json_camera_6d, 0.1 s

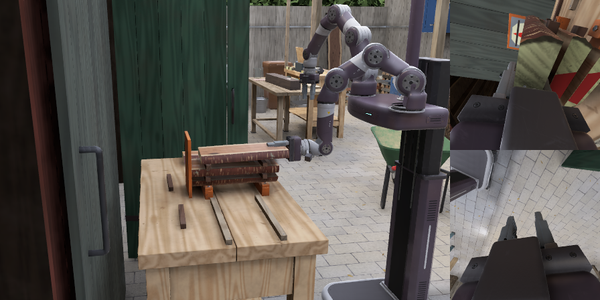R 444 -282 2391, 0 97 26, -73 -18 66, 36. L 180 0 1799, -99 6 -14, 2 96 27, 35. Base. Camera 630, 0 -96 -26
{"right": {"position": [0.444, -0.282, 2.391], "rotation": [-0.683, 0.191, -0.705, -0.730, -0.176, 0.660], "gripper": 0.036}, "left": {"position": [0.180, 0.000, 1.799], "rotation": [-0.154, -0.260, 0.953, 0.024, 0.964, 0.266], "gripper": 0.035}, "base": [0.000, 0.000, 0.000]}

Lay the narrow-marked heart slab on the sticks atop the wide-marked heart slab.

{"right": {"position": [0.445, -0.282, 2.392], "rotation": [-0.683, 0.190, -0.705, -0.730, -0.176, 0.660], "gripper": 0.036}, "left": {"position": [0.181, 0.007, 1.801], "rotation": [-0.157, -0.260, 0.953, 0.002, 0.965, 0.263], "gripper": 0.000}, "base": [0.000, 0.000, 0.000]}
